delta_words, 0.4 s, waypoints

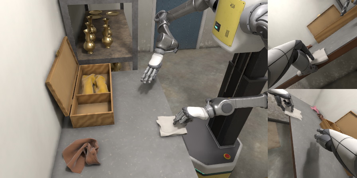R 129 674 983, -2 100 -4, -54 -4 -84, 39, tips 30 105 101, 29 155 105, 5 166 110, -19 156 105. L 219 731 656, -56 82 -7, 82 57 11, 14, tips 15 -27 134, 17 -67 135, 7 -47 81, -11 -43 71. Base. Camera 742, 0 61 79, 100 0 0

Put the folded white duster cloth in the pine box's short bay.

R right 0 close 1t500500500i500500500m500500500r499499500 L right 5 down 3 close 11t501492500i501508500m500500500r500500500 B500500500
